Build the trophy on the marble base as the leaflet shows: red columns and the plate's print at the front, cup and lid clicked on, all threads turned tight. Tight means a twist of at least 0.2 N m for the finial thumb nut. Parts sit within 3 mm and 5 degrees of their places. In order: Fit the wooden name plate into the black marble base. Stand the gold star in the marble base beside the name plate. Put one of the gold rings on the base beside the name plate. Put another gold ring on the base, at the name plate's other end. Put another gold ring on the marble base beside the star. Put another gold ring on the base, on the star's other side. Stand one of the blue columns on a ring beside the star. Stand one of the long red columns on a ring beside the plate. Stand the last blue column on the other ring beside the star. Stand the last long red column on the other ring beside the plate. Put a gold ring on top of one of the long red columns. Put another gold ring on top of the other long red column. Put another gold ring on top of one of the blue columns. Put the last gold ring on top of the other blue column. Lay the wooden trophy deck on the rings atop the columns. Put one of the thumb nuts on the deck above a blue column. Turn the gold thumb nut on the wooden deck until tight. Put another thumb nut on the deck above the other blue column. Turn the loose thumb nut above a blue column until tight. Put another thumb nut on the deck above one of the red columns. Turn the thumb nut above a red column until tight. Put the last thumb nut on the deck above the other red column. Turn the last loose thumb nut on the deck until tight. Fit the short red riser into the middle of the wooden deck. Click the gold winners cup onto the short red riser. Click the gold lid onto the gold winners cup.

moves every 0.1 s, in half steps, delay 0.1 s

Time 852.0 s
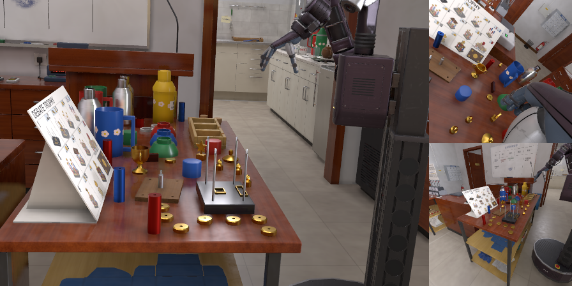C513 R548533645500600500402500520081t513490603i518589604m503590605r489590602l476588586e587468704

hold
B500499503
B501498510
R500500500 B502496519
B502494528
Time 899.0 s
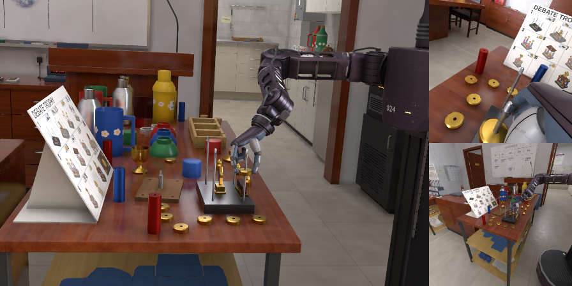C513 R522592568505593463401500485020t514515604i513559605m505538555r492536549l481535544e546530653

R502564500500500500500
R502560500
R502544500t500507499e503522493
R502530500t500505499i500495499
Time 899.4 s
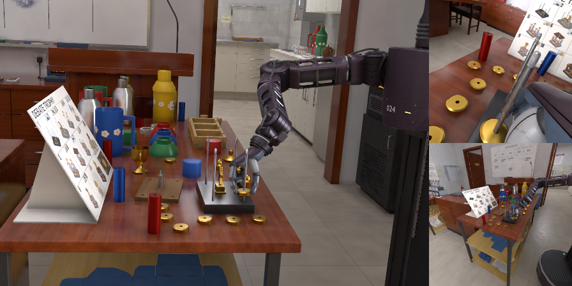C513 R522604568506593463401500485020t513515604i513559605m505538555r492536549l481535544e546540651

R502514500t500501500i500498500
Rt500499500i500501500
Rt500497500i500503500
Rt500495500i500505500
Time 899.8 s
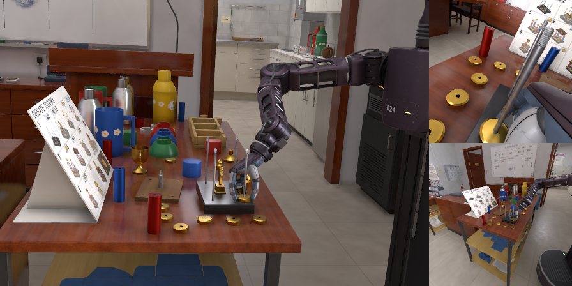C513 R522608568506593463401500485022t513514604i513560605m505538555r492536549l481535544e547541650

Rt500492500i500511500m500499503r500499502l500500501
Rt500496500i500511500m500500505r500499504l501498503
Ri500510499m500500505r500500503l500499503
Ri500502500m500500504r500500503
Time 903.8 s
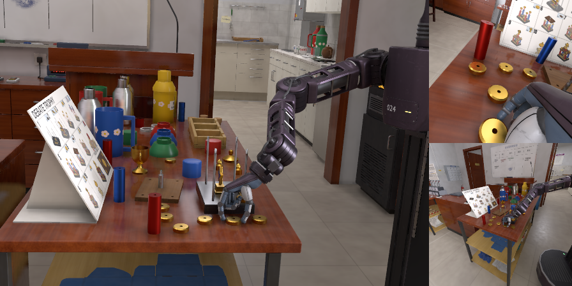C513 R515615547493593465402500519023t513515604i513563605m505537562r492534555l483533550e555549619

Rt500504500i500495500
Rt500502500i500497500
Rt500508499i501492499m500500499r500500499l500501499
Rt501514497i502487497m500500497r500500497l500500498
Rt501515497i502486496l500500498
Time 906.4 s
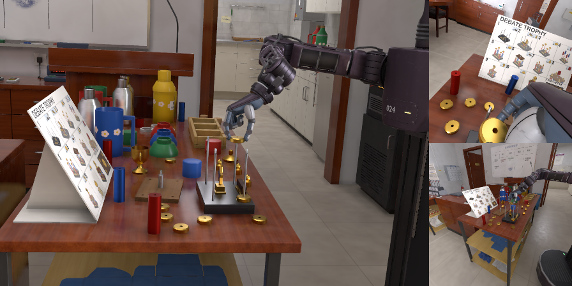C513 R516569570496593463400499508019t513518605i512560605m505538553r492536547l482535543e546519654

R508506613500494500500
R507506615502494498500
R505502589502494500500e536502587
R504500542e518500541
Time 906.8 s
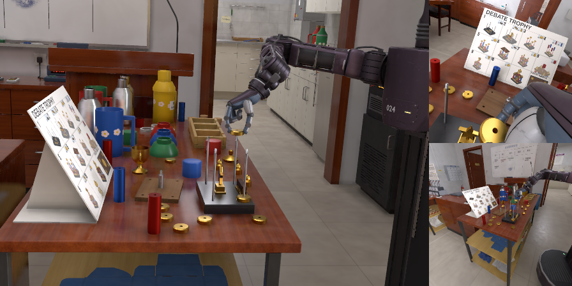C513 R517570597498593462400500504019t513518605i512560605m505538553r492536547l482535543e551521679

R504500507e504502511
Rt500511498i502489498e500498500
Rt500507499i502493499
Rm500500501
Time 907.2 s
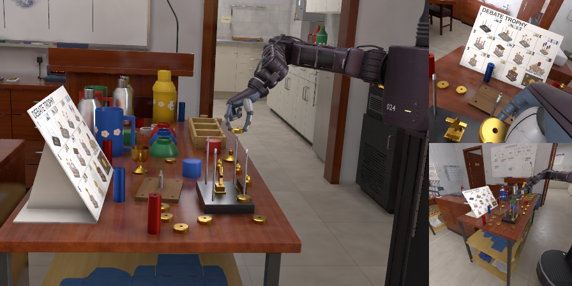C513 R517570602499593463400499502019t513518605i512560605m505538553r492536547l482535543e554521685

R502500500r500500501l500500501
R502510498m500499502
R502520498500500498500
R502520498
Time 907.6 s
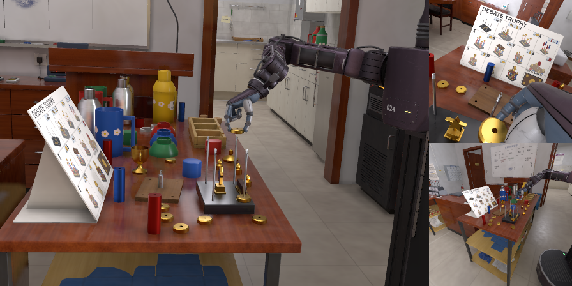C513 R517571602499593463400500502019t513517605i513560606m505538554r492536548l482535544e554521684

R504516499
hold
hold
hold
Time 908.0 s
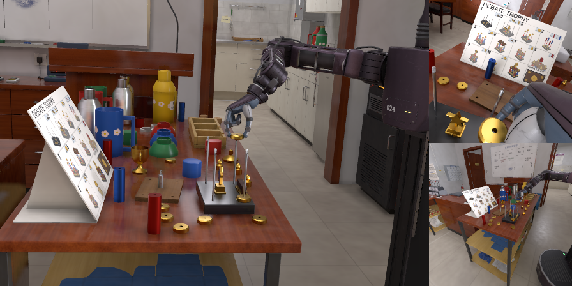C513 R517575602500593463400501502019t513517605i513560606m505537555r492536548l482535544e553523684

R502504498
R500510498
R502514498
R502512498
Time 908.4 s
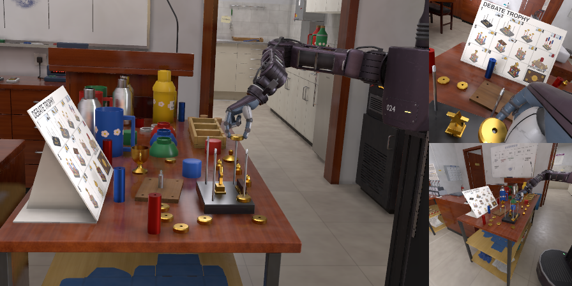C513 R517576602500593463400500502019t513517605i513560606m505537555r492536548l482535544e553523684

R502506500
hold
hold
hold
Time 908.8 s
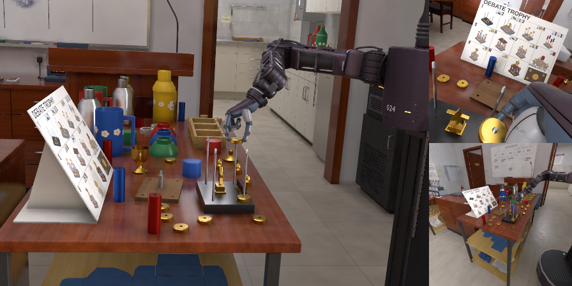C513 R517577602500593463400500502019t513517605i513560606m505537555r492536548l482535544e553524684

R502526498
R502554498
R502566498t502508498i500492498
R502566500e496530491
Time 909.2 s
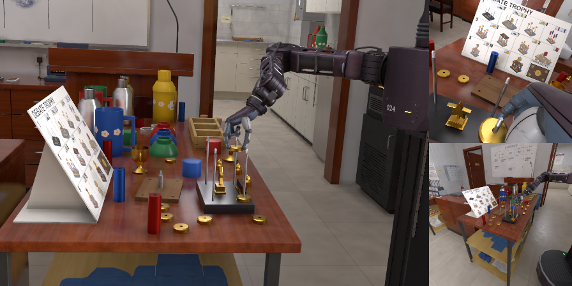C513 R517585602500593463400501502019t513517605i513560606m505537555r492536548l482535544e553527683

R502566500e495528487
R502564500e495528487
R504564499
R502560500
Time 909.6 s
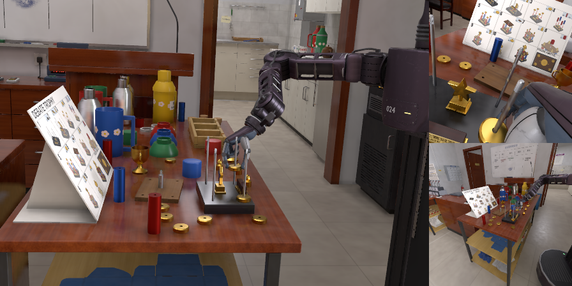C513 R517599602500593463400500502019t514517604i512560605m505537555r492536548l482535544e552533681

R502546500
R502530500t500506499i501495499
R502512500t500502500i500498500
R502504500t500499500i500501500
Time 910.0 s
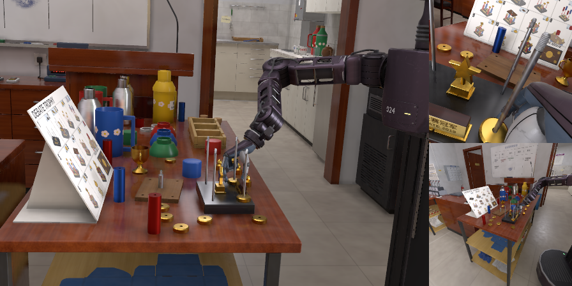C513 R517608602500593463400501502019t514517604i512561605m505537555r492536548l482535544e551539679

Rt500497500i500503500
Rt500495500i500505500
Rt499492500i500509500m500500503r500498502l500500501
Rt499494500i500506500m500500505r500498503l501498503
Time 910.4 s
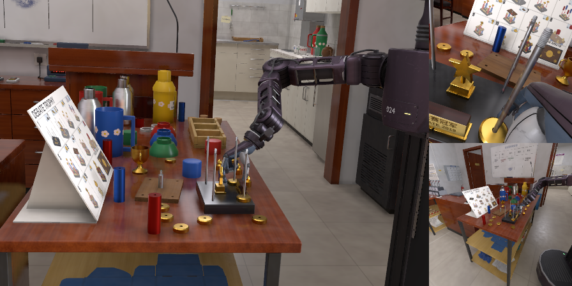C513 R517608602500593463400500502026t514513604i512565605m505537555r492536548l482535544e551539679

Rt499497500m500500505r500498503
Rm500500504r500500505l500499502
Rm500500503r500501503l500500501
Rr500501503l500500501
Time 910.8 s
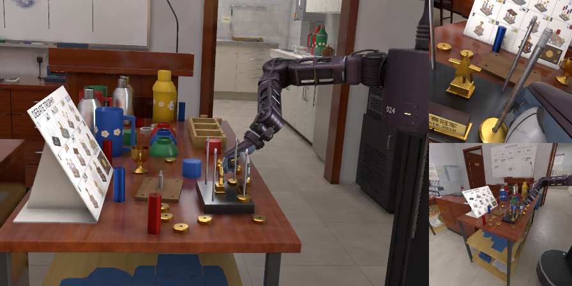C513 R517608602500593463400500502032t513508604i512570605m505537561r492533553l482533547e551539679

Rl500499502
Rl500500501
Rl500500502
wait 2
R502456500
R502412500
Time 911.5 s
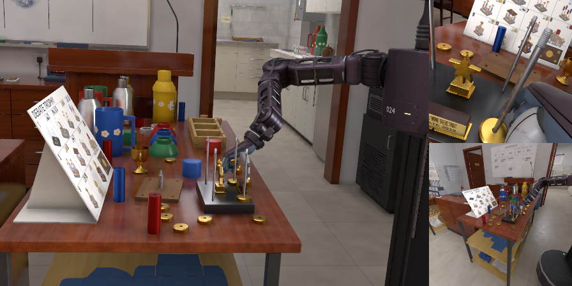C513 R517607602500593463400501502032t513508605i512570605m505537562r492534555l482533550e551539679

R502394500
R504392497
R502394498
R502394498e508440511
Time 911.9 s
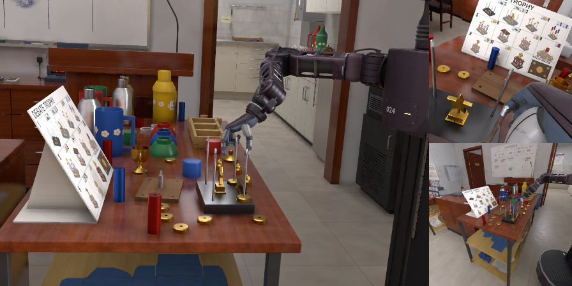C513 R517588602499593463400500502032t513508605i512570605m505537562r492534555l482533550e552530683

R502394498
R502400498
R504438499
R502476500
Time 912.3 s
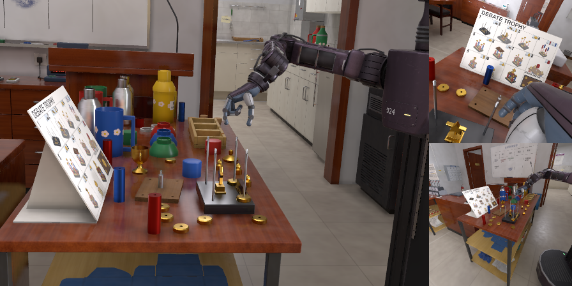C513 R517564602499593462400500502032t513508605i512570605m505537562r492534555l482533550e554520685

hold
hold
hold
B503498504
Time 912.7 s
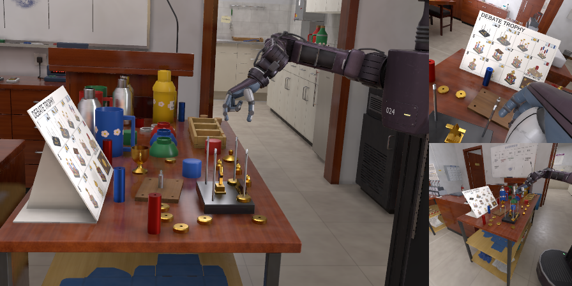C513 R517563602500593463400501502032t513508605i512570605m505537562r492534555l482533550e554519685

B511493517
B523486534
B534479549
B542475559
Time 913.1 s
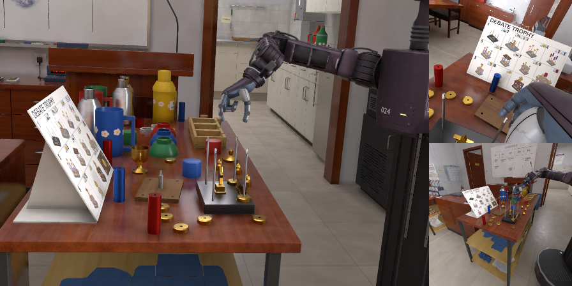C513 R512563593502593463400500495032t513508605i512570605m505537562r492534555l482533550e546519680

B545474564
B544474563
R505498495 B538477556
B530482545
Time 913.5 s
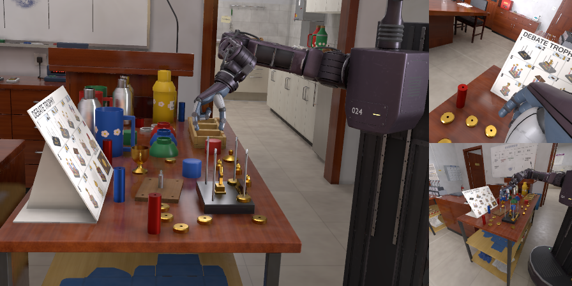C513 R497564569509593464402501478032t513508605i512570605m505537562r492534555l482533550e515519658

B520488529
B509495513
hold
hold
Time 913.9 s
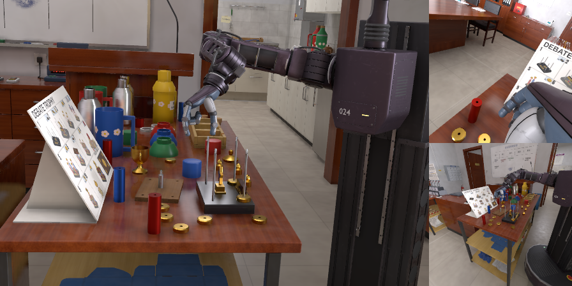C513 R492564554512593465405501469032t513508605i512570605m505537562r492534555l482533550e501518645

hold
hold
hold
hold
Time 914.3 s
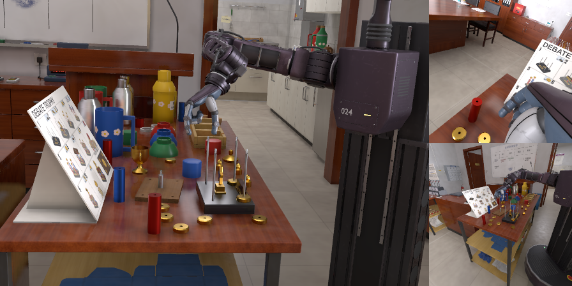C513 R493564555512593465405501469032t513508605i512570605m505537562r492534555l482533550e501519645

hold
R504522491500474500500
R507544482500450500500
R506554480500440500500
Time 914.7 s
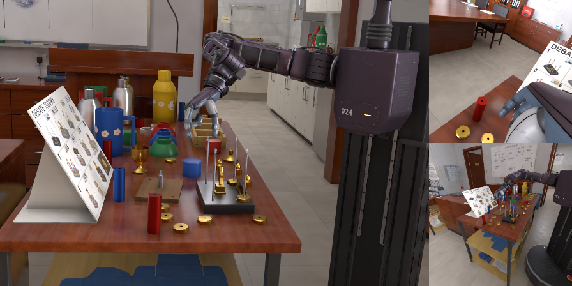C513 R494567553516593467409501458032t513508605i512570605m505537562r492534555l482533550e501520646

R508554480500438500500
R510556480500438500500
R510554480498438500500
R508554480498438500500
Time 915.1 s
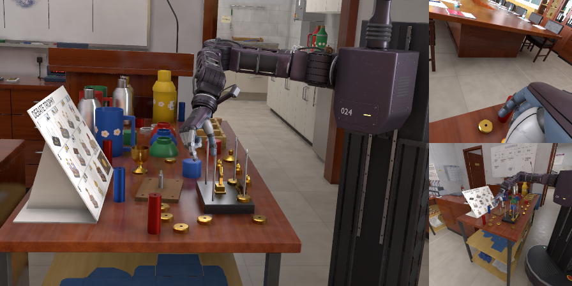C513 R496578550529593478437501423032t513508605i512570605m505537562r492534555l482533550e501525645

R506554480498438500500
R506554480498440500500
R507554484498438500500
R507554486498438502500
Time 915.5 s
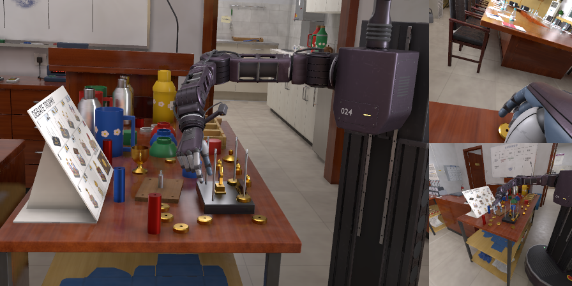C513 R497590546537593492477501403032t513508605i512570605m505537562r492534555l482533550e500533637

R508554488498438502500i500501500
R507556493500438502500e515544420
R504554497500442500500
R502534500500462500500
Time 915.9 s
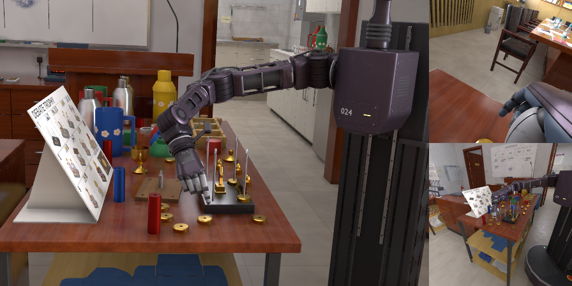C513 R498602545537593509521501402033t513508605i512571605m505537562r492534555l482533550e502545623

R502510500
hold
hold
hold
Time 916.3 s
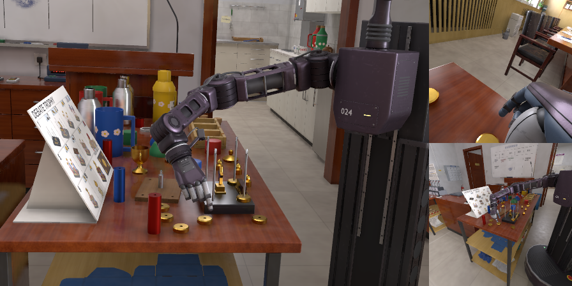C513 R498605545536593512532500405033t513508605i512571605m505537562r492534555l482533550e505548616

R502526500e511508492
R502550502e515520485
R502554502498500502500
R500540500
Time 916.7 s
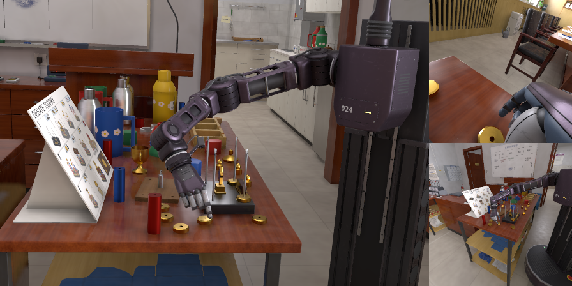C513 R498611545535593512532500405033t513508605i512571605m505537562r492534555l482533550e506550614

R500518500
hold
R502500500
Rt500505500i501495500
Ri500495500
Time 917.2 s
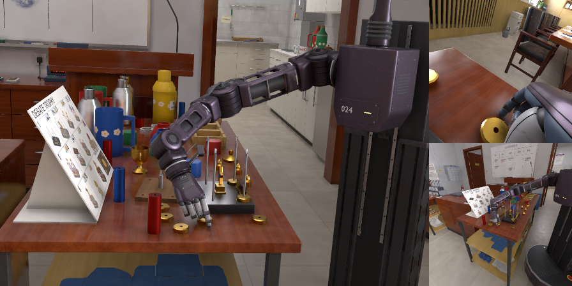C513 R498615545535593512532500405033t513508605i512571605m505537562r492534555l482533550e508553612

Ri500495500
Rt499504500i500495500
Rt499504500i500495500
Rt499504500i500495500
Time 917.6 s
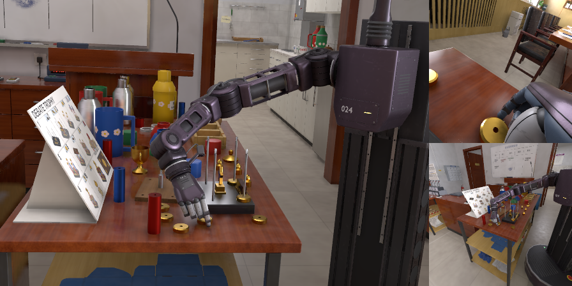C513 R498615545535593512532500405026t513512605i513565605m505537562r492534555l482533550e508553612

Rt499505500i500495500
Ri500494500
Rt499505500i500494500
Rt500504499i501495499
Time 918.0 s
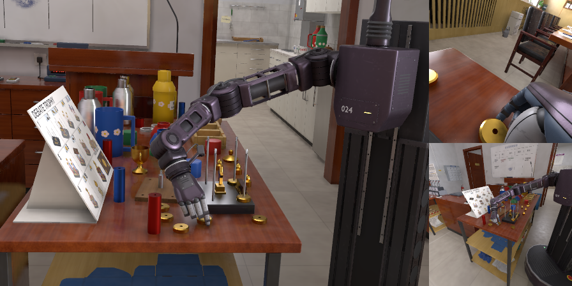C513 R498615545535593512532500405021t513514605i513560606m505537562r492534555l482533550e508553612

R502500502t500510498i501490497m500500498r500500498l500500498
Rt501516496i502485495m500500497l501500498
Rt501514498i502488497r500500497
Rt500509499i501493499m500500497l501501498
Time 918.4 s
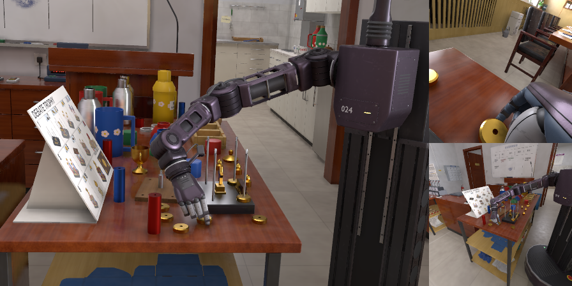C513 R498615545535593512532500405020t513515604i513558605m505537560r492534554l482533548e508553612

Rt500507499i500495499r500500498l500500498
Rm500500497r500500498l500500498
Rr499500498l500500498
Rm500500498r499500498
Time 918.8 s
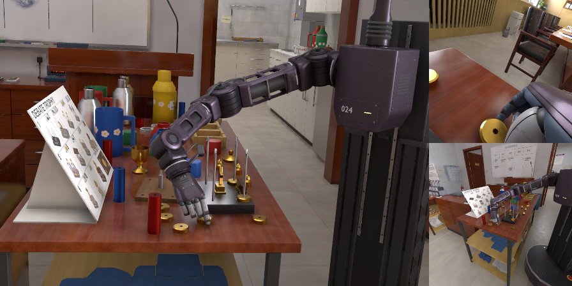C513 R498615545535593512532500405020t513515604i512559605m505537556r492534551l482533546e508553612

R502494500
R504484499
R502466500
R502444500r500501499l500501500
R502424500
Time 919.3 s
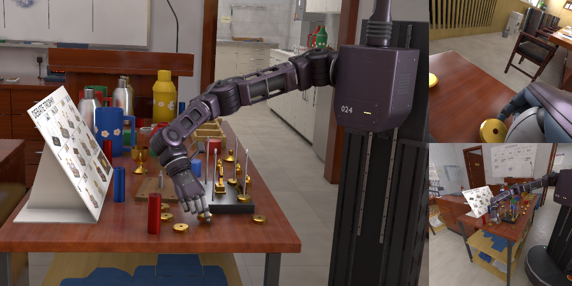C513 R498612545535593512532500405020t513515604i512559605m506537555r491534550l482533545e507551614

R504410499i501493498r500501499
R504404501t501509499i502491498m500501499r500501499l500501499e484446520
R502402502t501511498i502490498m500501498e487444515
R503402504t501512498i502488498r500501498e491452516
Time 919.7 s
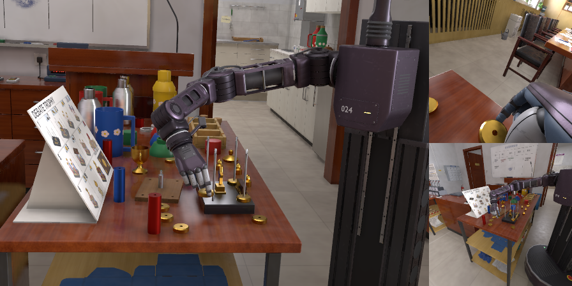C513 R498595545534593512532500405019t513516604i513558605m506537555r491535549l482534544e503542618

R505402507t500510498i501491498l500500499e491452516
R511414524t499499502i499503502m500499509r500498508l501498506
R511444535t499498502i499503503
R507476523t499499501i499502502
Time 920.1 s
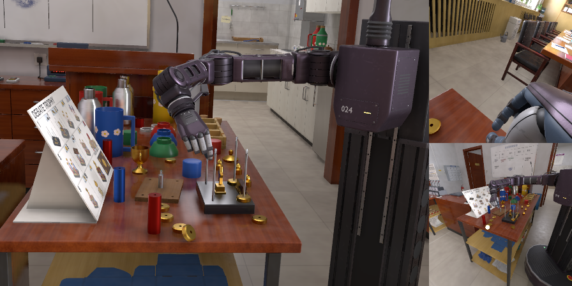C513 R498575547534593512532500405001t514529603i514546603m506537556r492535549l482534545e501532623

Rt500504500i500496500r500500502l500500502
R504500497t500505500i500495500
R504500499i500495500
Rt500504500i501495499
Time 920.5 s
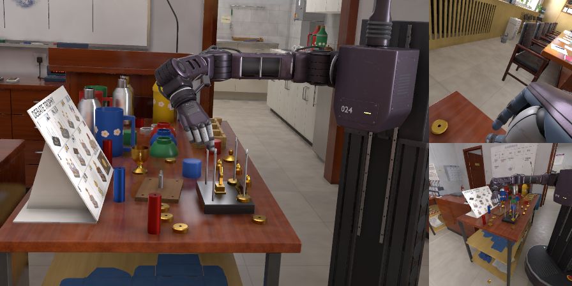C513 R499572550535593512532500405000t513529604i514547606m506537562r492534556l482533550e500530627

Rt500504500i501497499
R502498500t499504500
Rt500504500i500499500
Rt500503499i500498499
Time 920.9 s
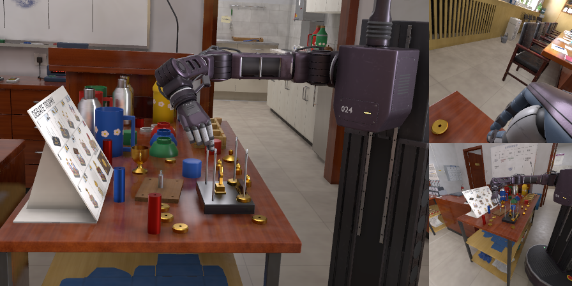C513 R499572550535593512532500405000t513532605i514543605m506537562r492534556l482533550e500531627

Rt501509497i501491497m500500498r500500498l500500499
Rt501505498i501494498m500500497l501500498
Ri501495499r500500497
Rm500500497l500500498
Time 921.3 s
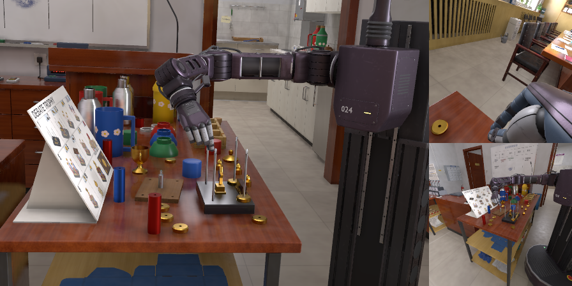C513 R499572550535593512532500405000t513534604i514543605m506537561r492534554l482533549e500530627

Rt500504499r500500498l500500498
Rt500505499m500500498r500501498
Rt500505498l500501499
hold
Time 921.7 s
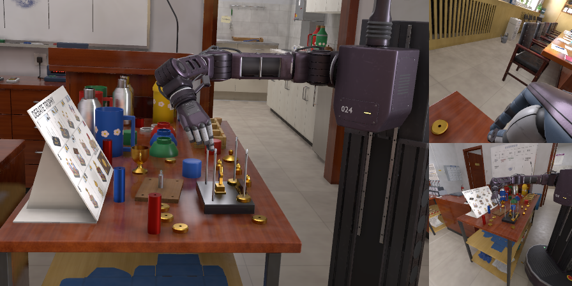C513 R499572550535593512532500405000t512534605i514542605m506537558r492534552l482533547e500530627

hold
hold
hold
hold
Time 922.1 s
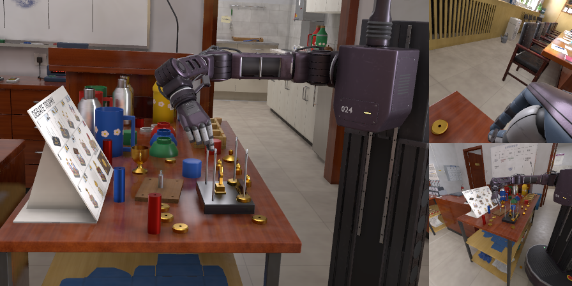C513 R499572550535593512532500405000t512534604i514542605m506537557r492535551l482534546e500530627

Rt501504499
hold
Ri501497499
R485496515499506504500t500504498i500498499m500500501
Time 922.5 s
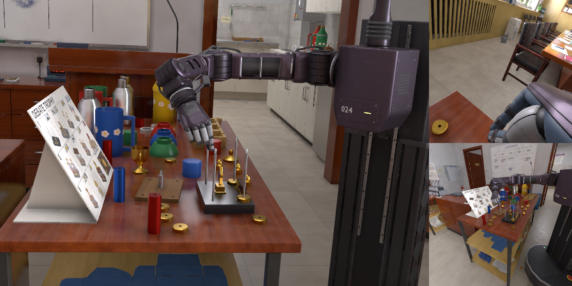C513 R499572550535593512532500405000t512533604i515542605m506537557r492535551l482534546e500530627

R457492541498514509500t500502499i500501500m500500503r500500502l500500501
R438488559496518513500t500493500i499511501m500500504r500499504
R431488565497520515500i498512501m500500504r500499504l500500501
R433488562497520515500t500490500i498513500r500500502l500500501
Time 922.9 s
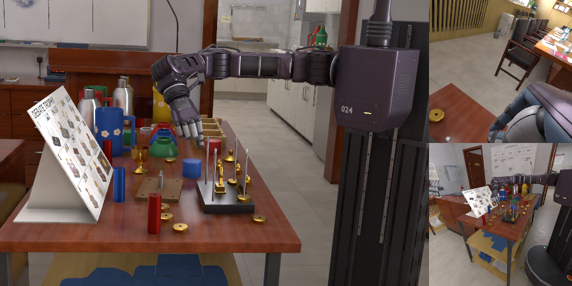C513 R493571555532594509526500403000t512532604i515542605m506537559r492534552l482534547e500530634

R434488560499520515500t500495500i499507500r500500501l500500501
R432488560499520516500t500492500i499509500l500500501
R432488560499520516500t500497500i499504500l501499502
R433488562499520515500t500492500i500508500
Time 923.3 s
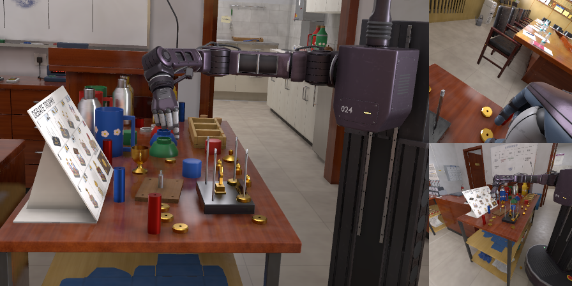C513 R477569568522597503511500401010t512523604i513556606m506537562r492534555l482534548e500529645

R433488562501520514500t500497500i500503500l500500501e508486531
R434488560501520516500t500492500i500508500l500500501e505484527
R434488560501520516500t500498500i500502500e507490525
R432490560503520516500t500492500i500507499e505496517
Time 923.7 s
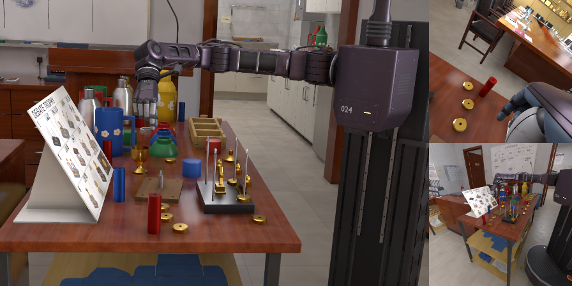C513 R460567583510599499495500400022t512516604i512564606m506537562r492534556l482533550e502527652

R432488558503520516500e502494508
R450490545502516512500
Ri500501500
R499498504
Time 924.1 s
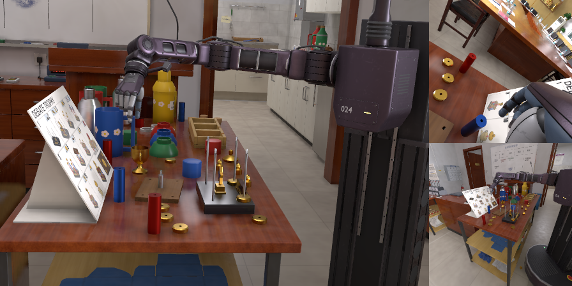C513 R447565593501600500482500402032t512509604i512570605m506537562r492534556l482533550e502526655

hold
hold
hold
B500503495
B500509488
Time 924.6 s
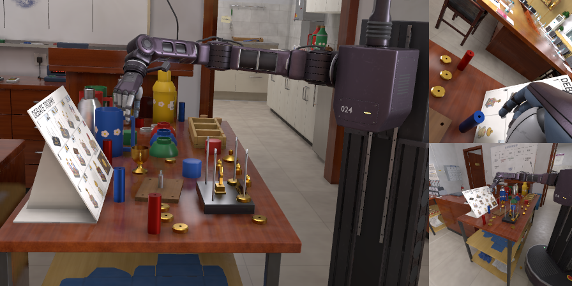C513 R445565595500600500480500402033t512508604i512570605m506537562r492534556l482533550e502526655

B500516480
B500522472
B501527465
B501532457
